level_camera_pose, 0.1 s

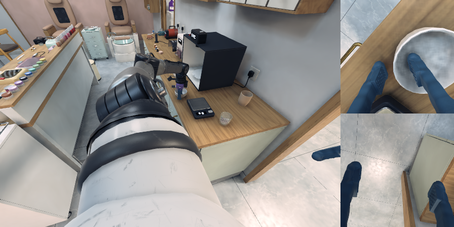R 303 227 65, 0 100 0, -27 0 96, 100. L 70 559 752, 1 100 6, 24 -6 97, 32. Camera 583, 0 70 71, 100 0 0
R576557266500600500473500596100 L518640438501600506524494597032

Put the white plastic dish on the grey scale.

L518639438501600506524494597000
